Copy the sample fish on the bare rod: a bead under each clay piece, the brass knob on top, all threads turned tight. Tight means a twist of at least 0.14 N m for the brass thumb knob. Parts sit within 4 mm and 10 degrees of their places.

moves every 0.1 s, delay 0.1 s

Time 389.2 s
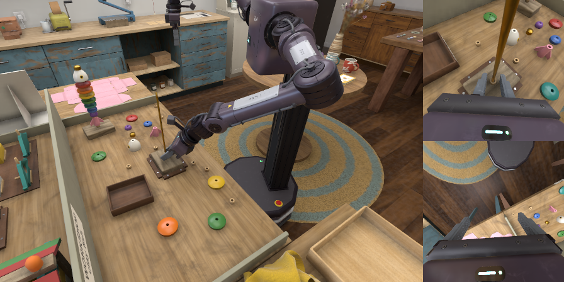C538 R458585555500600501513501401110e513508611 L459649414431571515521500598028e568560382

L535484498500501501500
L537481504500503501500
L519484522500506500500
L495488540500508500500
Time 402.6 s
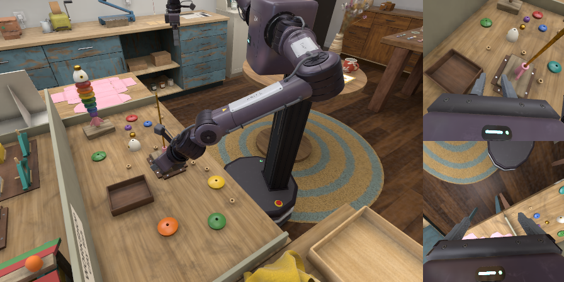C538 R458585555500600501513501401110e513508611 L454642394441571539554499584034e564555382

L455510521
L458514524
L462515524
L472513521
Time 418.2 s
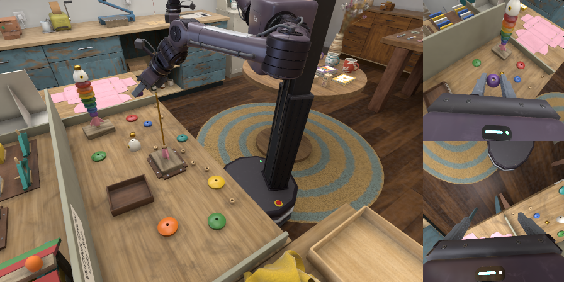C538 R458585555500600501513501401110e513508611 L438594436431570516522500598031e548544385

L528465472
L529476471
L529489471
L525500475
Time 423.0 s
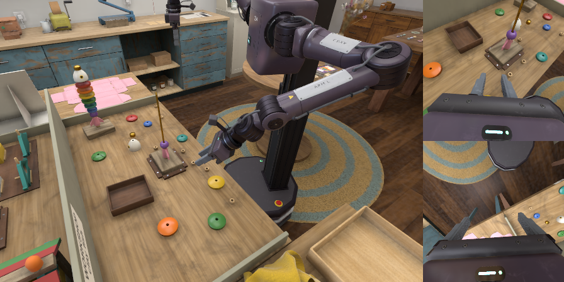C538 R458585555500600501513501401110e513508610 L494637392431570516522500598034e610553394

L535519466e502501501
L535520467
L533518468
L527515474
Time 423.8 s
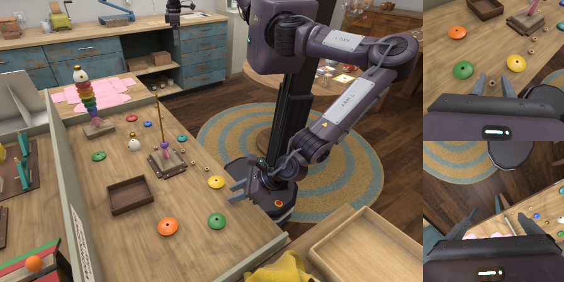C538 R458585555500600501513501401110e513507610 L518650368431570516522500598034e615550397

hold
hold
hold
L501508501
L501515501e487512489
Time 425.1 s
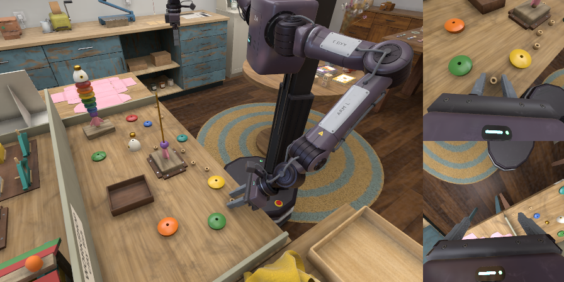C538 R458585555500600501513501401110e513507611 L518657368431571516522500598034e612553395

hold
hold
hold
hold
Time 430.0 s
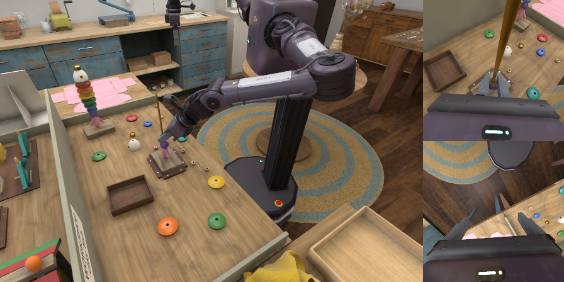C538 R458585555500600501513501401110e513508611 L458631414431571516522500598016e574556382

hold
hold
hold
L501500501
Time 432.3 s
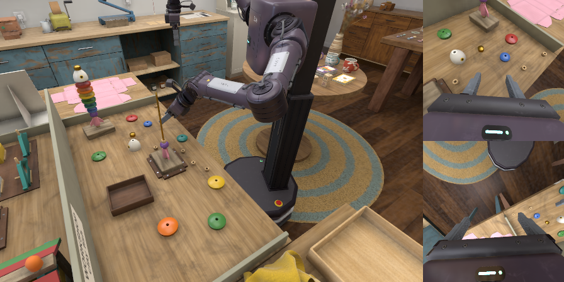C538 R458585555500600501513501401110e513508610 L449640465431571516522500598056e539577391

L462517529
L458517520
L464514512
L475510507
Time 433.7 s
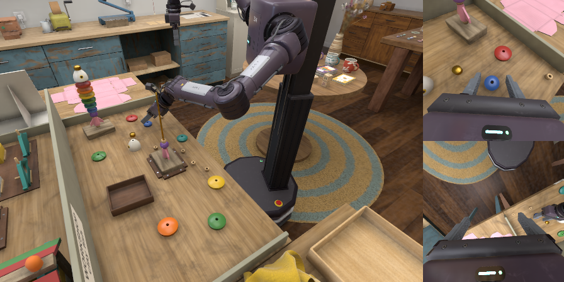C538 R458585555500600501513501401110e513508610 L425651480431571516522499598056e520586409

hold
hold
L501508501
L501515501
L501515501
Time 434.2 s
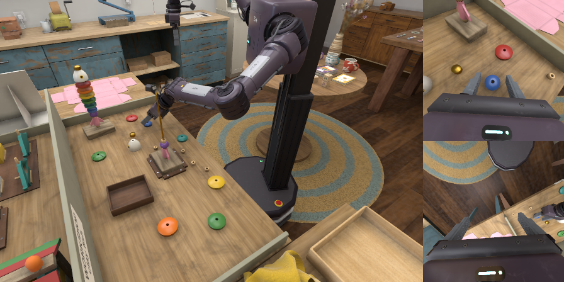C538 R458585555500600501513501401110e513508610 L425653480431571516522500598056e520587410

L501512501
hold
hold
L501500501
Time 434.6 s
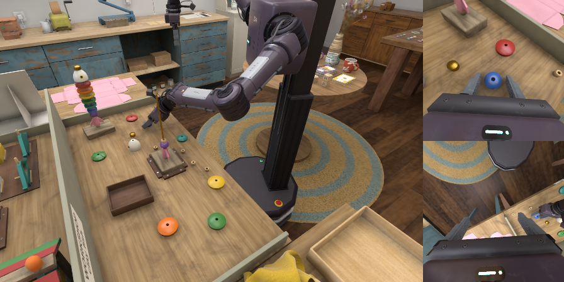C538 R458585555500600501513501401110e513508610 L425657480431571516522499598056e520588411

L501501501499500500479
hold
hold
hold
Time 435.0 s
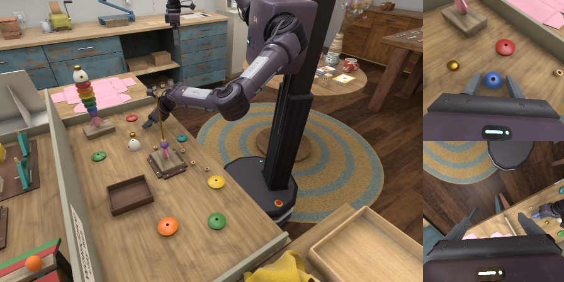C538 R458585555500600501513501401110e513508610 L425657480431571515522500598056e520588411

hold
hold
hold
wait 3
L501487501
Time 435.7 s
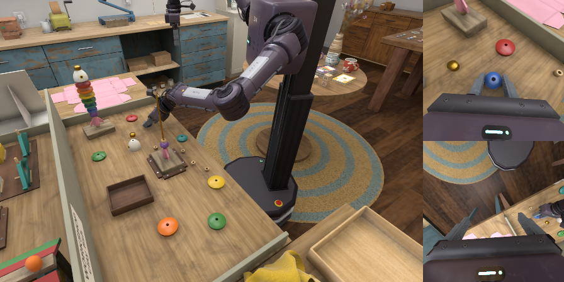C538 R458585555500600501513501401110e513508610 L425657480431571516522500598039e520588411

L501474499
L504463493
L508456487
L512455479
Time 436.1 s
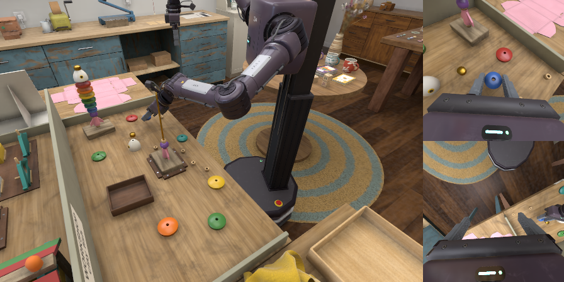C538 R458585555500600501513501401110e513508610 L426645477431571516522500598039e521585408

L515459473
L516461470
L516462470
L516462470
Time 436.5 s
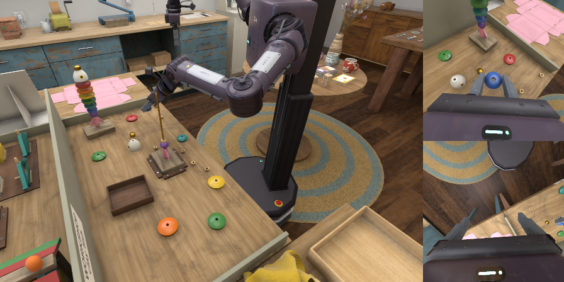C538 R458585555500600501513501401110e513508610 L432626465431571516522500598039e528577398

L516461470
L517460470e527476481
L517460470e529476482
L516461471
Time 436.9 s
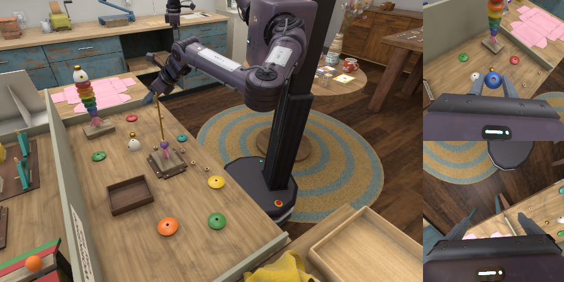C538 R458585555500600501513501401110e513508610 L440609451431571515522500598039e538567389

L516461471
L516461471
L516461470
L517462470
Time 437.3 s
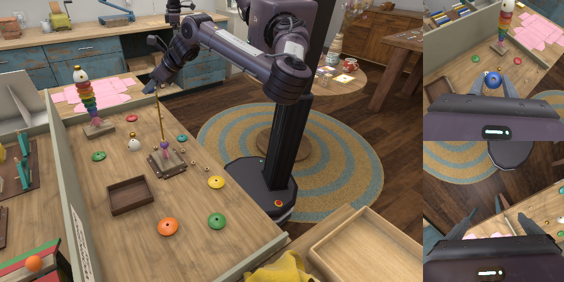C538 R458585555500600501513501401110e513508610 L447592437431571515522500598039e549559384

L517466469
L518478466
L518490465
L516500471
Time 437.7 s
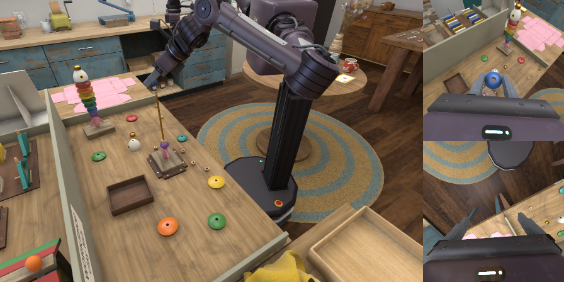C538 R458585555500600501513501401110e513508611 L454580422431571515522500598039e562554382

L512505479
L507505490
hold
hold
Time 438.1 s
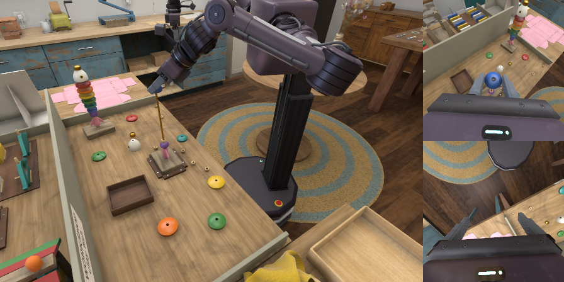C538 R458585555500600501513501401110e513508610 L459581414431571516522500598039e574552382

hold
hold
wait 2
L501499503
hold
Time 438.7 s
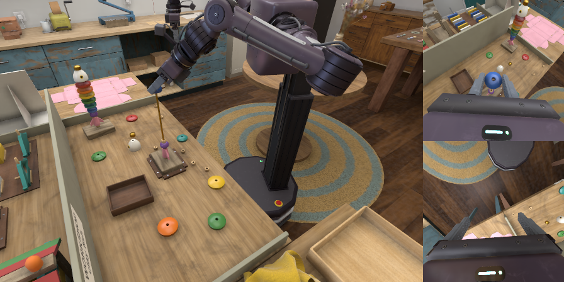C538 R458585555500600501513501401110e513508610 L458581414431571515522500598039e574552382

hold
hold
L501502502
L501505502
L502508502
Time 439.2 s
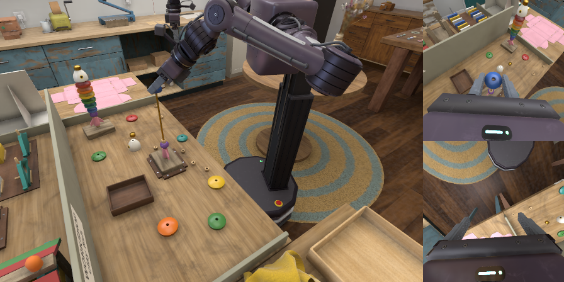C538 R458585555500600501513501401110e513508610 L458582414431571515522500598039e573552382

L501511502
L501519502
L501528502
L501536502
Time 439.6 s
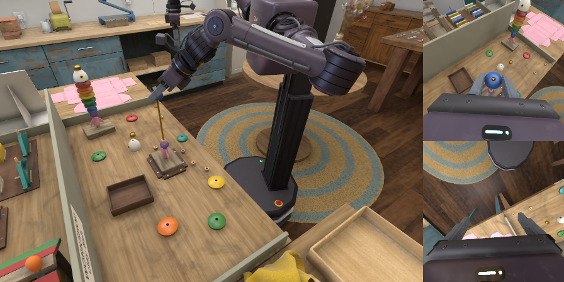C538 R458585555500600501513501401110e513508610 L458589414431571515522500598039e575552382

L502543502
L502546502
L501546502
L501546502
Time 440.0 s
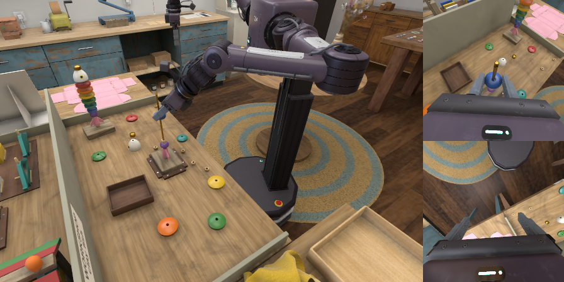C538 R458585555500600501513501401110e513508610 L458608414431571516522500598039e578552382

L502544502
L502537501
L501527501
L501518502
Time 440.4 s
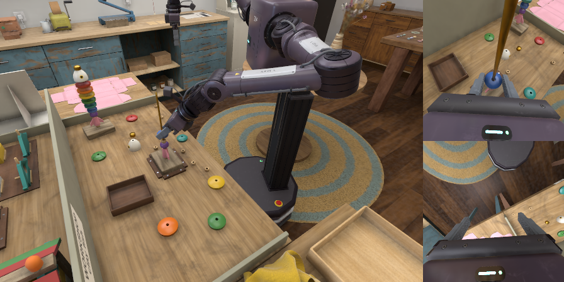C538 R458585555500600501513501401110e513508610 L458625414431571515522500598039e576554382

L502512502500500500512
L501505502
L501502502
hold
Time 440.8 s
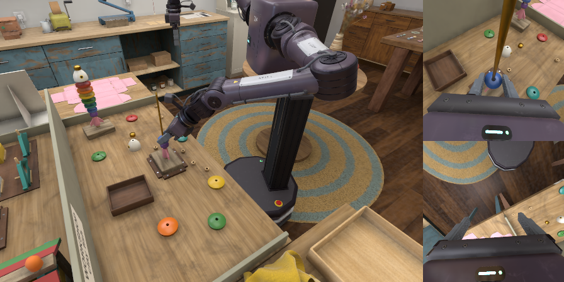C538 R458585555500600501513501401110e513508611 L458630414431571516522500598040e575555382

L501500501
hold
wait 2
L510494500
L520488497500500500483
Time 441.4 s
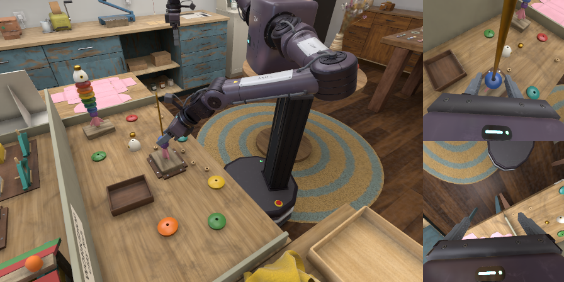C538 R458585555500600501513501401110e513508610 L458630414431571516522500598051e575555382

L531486494500501500500e528483504
L539490492500504500500e536482507
L540507492500508500500
L536526493500511500500
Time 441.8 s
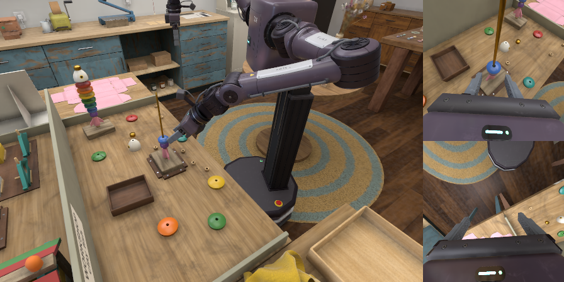C538 R458585555500600501513501401110e513508611 L471625411432571517524500597051e588547384

L533536493500512500500
L532537492500512500500
L533536492500512500500
L532534494500511500500
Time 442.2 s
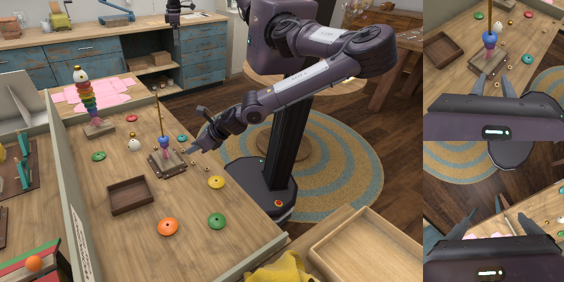C538 R458585555500600501513501401110e513508610 L486638408436571529541500591034e593542386

L525526496500509500500
L517518497500506500500
L509510499500503500500
hold
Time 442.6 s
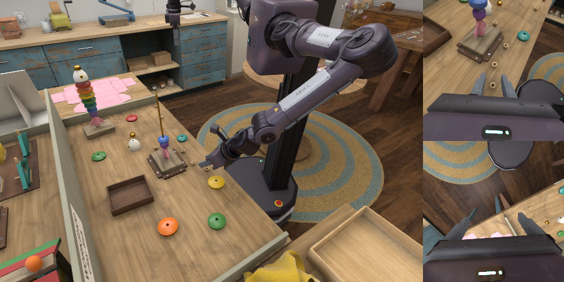C538 R458585555500600501513501401110e513508610 L497650405440571538553500585034e591543386

hold
hold
L501508501
L501515501
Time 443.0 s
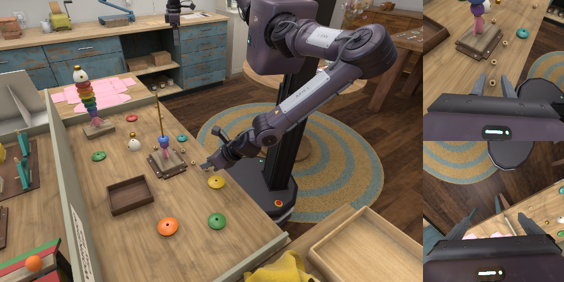C538 R458585555500600501513501401110e513508610 L497651405440571538554500584034e591543385

L501516501
L501512501
L502507501
hold
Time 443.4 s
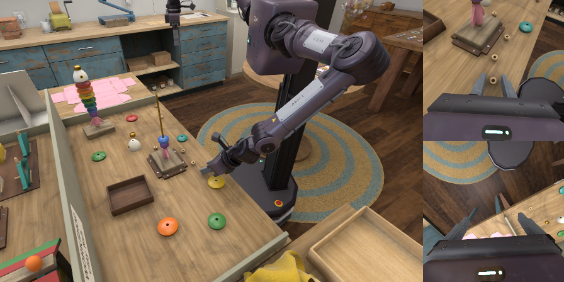C538 R458585555500600501513501401110e513508610 L497657405441571538554500584034e587546384

L501500502
L501500502500500500478
hold
hold
hold
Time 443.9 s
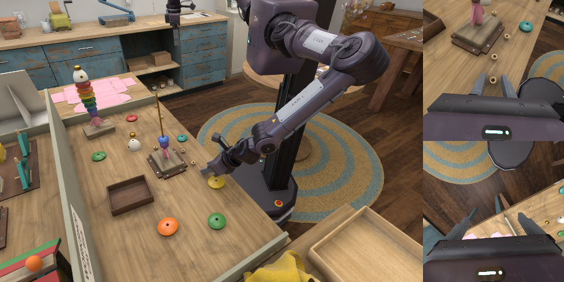C538 R458585555500600501513501401110e513508610 L497657405440571538554500584034e587546384

hold
hold
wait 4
L500500500
hold
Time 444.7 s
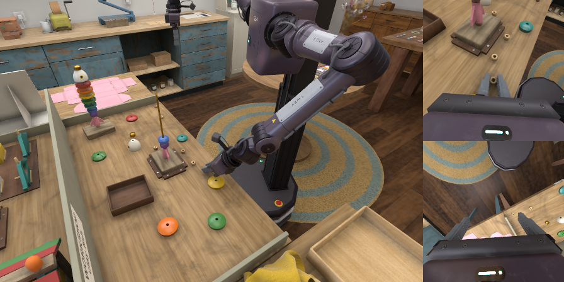C538 R458585555500600501513501401110e513508610 L497657405441571538554500584016e587546384

hold
hold
L501487502
L500472502
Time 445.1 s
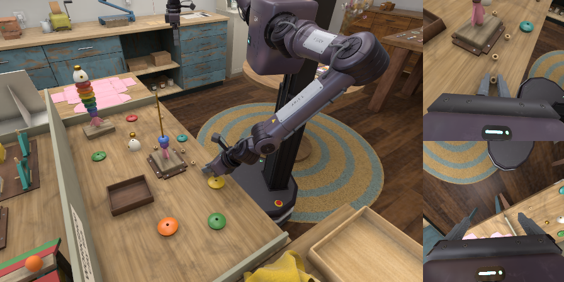C538 R458585555500600501513501401110e513508610 L497657405441571538554500584016e587546384

L497459502500498500500
L492451503500497500500e519488508
L486448505500495500500e517493508
L482449506500493500500e512496506
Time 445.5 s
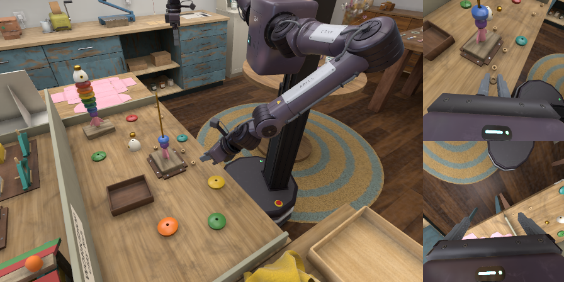C538 R458585555500600501513501401110e513508610 L495640405440571537551500586016e596539388

L481450506500493500500e508499503
L480449505500493500500
L481450506500493500500
L481450507500493500500
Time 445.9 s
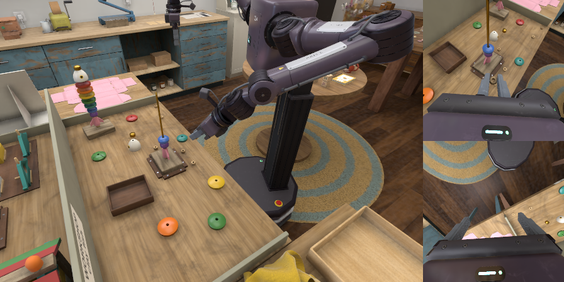C538 R458585555500600501513501401110e513507610 L486618407436571530542500591016e602536391

L481449506500493501500
L480449506500492501500
L480450507500492500500
L478452508500493500500e469518484
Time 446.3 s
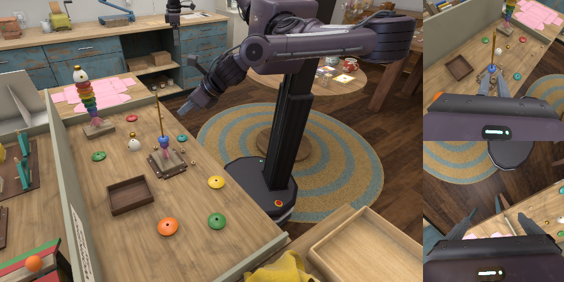C538 R458585555500600501513501401110e513508610 L478595409433571522531500595016e601538390

L471465509500494500500
L466480511500496500500
L468495512
L476504510
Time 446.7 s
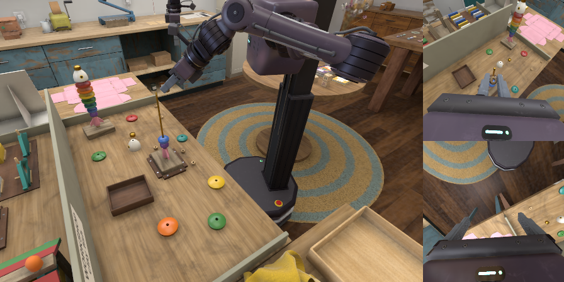C538 R458585555500600501513501401110e513508610 L465580412431571516523500597016e583547383

L488504507
L498501504
hold
hold
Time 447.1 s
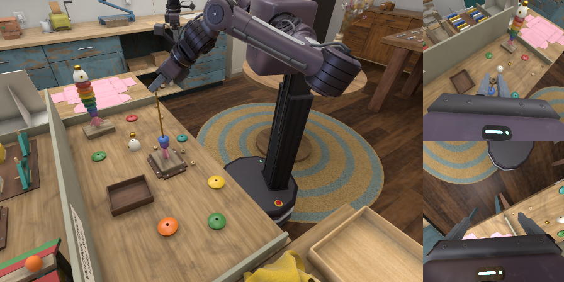C538 R458585555500600501513501401110e513508611 L458581414431571516522500597016e573552382

L501503501500499500500
L500506501
L501508502
L501511502
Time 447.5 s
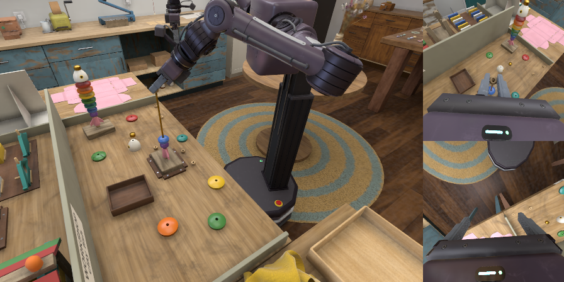C538 R458585555500600501513501401110e513508610 L458582414431571515521500598016e574552382

L502521502
L501532502
L501542502
L501548502
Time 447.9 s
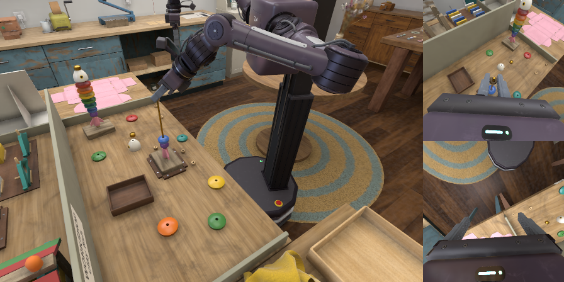C538 R458585555500600501513501401110e513508610 L458591414431571515521500598016e577551382

L501551502
L501550501
L502545501
L502536502
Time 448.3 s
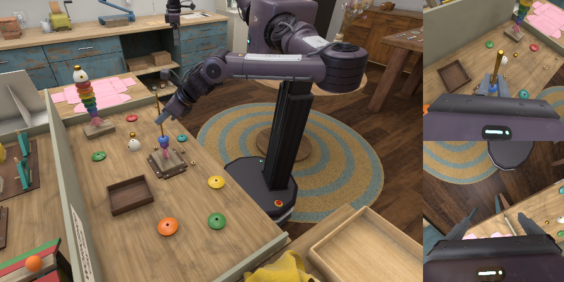C538 R458585555500600501513501401110e513508610 L458613414431571515521500598016e577551382

L502525502
L501515502500500500512
L501506501
L501502501
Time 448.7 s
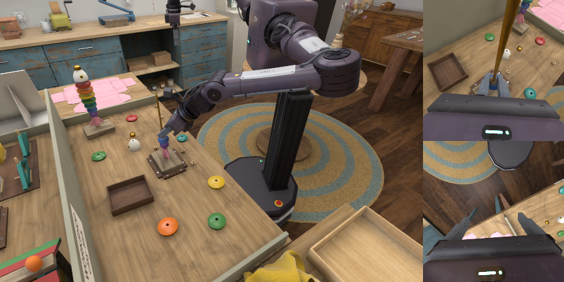C538 R458585555500600501513501401110e513508610 L458625414431571515521500598016e576553382

hold
L501500502
hold
hold
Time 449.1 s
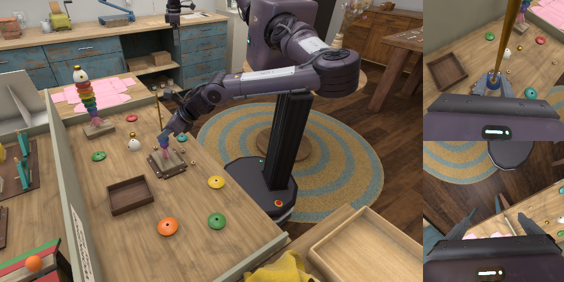C538 R458585555500600501513501401110e513508610 L458626414431571515521500598028e576553382

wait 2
L512495499
L524491497499500500536
L536488497
L541491503e529470509
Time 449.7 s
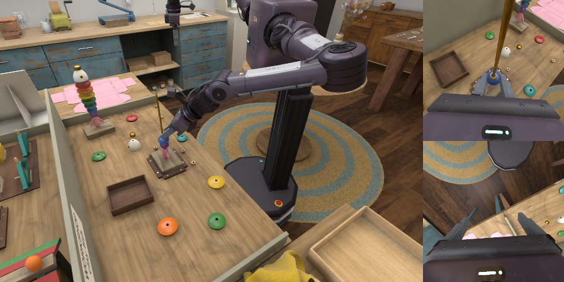C538 R458585555500600501513501401110e513508610 L463624413431571515521500598028e580548382

L528505518
L510521534
L498532541
L493533541
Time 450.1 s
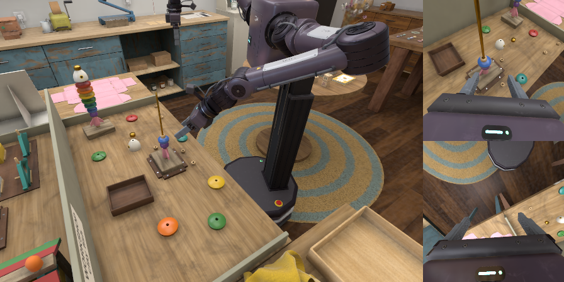C538 R459585555499600501513501401110e513508610 L475625420431571515522501598064e585542384

L494532541
L495531542
L495530542
L495529540
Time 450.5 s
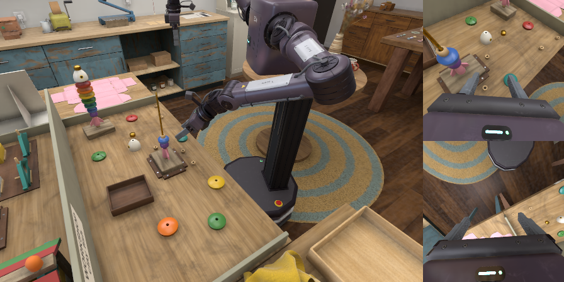C538 R458585555500600501513501401110e513508610 L471640438431571515521500598064e572559382

L495524531
L497517522
L499508512
hold
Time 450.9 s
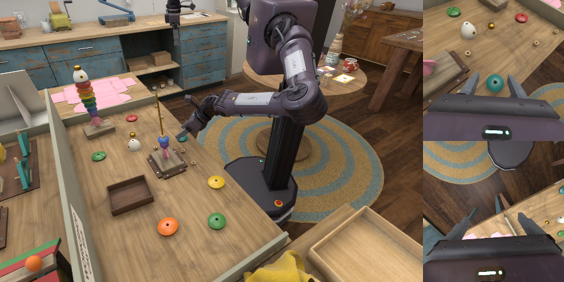C538 R458585555500600501513501401110e513508610 L469650451431571515521500598064e563575385

L501500502
hold
L501502501
L501508501
L501514501
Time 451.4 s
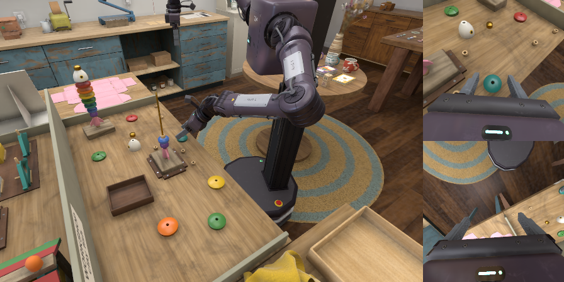C538 R458585555500600501513501401110e513508610 L469651452431571515521500598064e563576385

L501516501
L501513501
L501507501
hold
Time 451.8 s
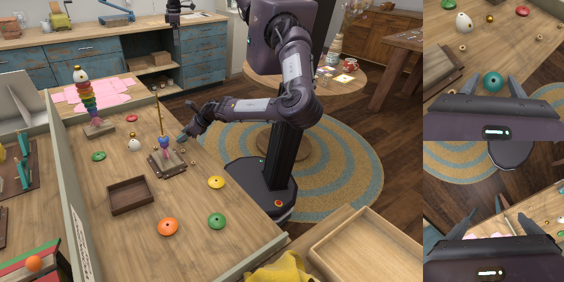C538 R458585555500600501513501401110e513508610 L469657452431571515522500598064e562578386

hold
L501500502500500500479
hold
hold
hold
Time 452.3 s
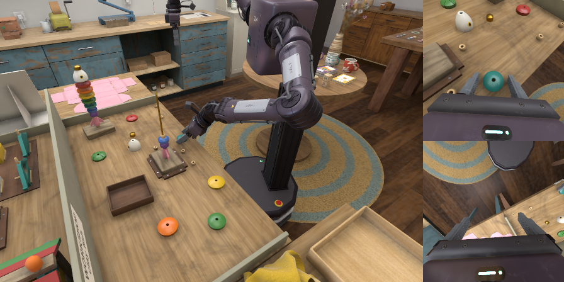C538 R458585555500600501513501401110e513508610 L469657452431571515521500598064e562579386

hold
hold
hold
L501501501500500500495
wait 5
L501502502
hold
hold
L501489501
